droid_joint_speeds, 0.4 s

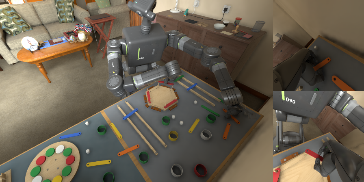R joints 94 13 -70 96 115 -92 -50, 376 39 59, -9 -10 -99, -74 67 0, 4, tips 18 33 106, 18 60 108, 7 44 64, -10 42 57, -21 41 52. L joints 106 17 -98 42 64 -102 116, 700 294 -2, 0 0 -100, 5 -100 0, 14, tips 18 -27 106, 17 -67 108, 6 -44 74, -10 -40 66, -21 -39 59. Torso joints 119. Base. Camera 940 -333 637, -68 20 -70, 31 95 -3

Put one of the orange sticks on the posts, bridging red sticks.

[-0.07, -0.01, -0.05, -0.04, -0.04, 0.00, -0.04, 1.00, 0.000, 0.000, 0.000, 0.000, 0.000, 0.000, 0.000, 0.000, 0.000, 0.000, 0.000, 0.000, 0.000, 0.000, 0.000, -0.01, 0.01, 0.00, 0.01, -0.01, 0.00, 0.01, 0.86, 0.000, 0.000, 0.000, 0.000, 0.000, 0.000, 0.000, 0.000, 0.000, 0.000, 0.000, 0.000, 0.000, 0.000, 0.000, 0.000, 0.000, 0.000, 0.000]
